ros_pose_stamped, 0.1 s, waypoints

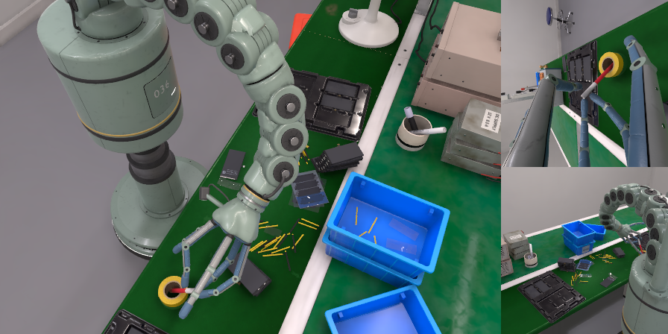R 461 -405 867, -23 -79 -57, 81 17 -56, 23, tips 0 -18 191, 111 -36 185, 10 14 191, -10 14 191, -111 -36 185. Camera 680 -594 1647, -26 52 -82, 90 44 -1
pose: {position: {x: 0.4612, y: -0.4052, z: 0.8674}, orientation: {x: 0.463, y: 0.756, z: -0.446, w: 0.121}}
gripper: {position: 0.0227}
thumb: {thumb_x: 0.0000, thumb_y: -0.0180, thumb_z: 0.1915}
index: {index_x: 0.1115, index_y: -0.0362, index_z: 0.1853}
middle: {middle_x: 0.0100, middle_y: 0.0138, middle_z: 0.1911}
ring: {ring_x: -0.0103, ring_y: 0.0142, ring_z: 0.1912}
little: {little_x: -0.1113, little_y: -0.0362, little_z: 0.1851}

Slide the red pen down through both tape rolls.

pose: {position: {x: 0.4657, y: -0.3919, z: 0.8974}, orientation: {x: 0.464, y: 0.755, z: -0.447, w: 0.120}}
gripper: {position: 0.0396}
thumb: {thumb_x: 0.0000, thumb_y: -0.0263, thumb_z: 0.1915}
index: {index_x: 0.1335, index_y: -0.0432, index_z: 0.1693}
middle: {middle_x: 0.0150, middle_y: 0.0210, middle_z: 0.1911}
ring: {ring_x: -0.0152, ring_y: 0.0212, ring_z: 0.1912}
little: {little_x: -0.1303, little_y: -0.0421, little_z: 0.1721}
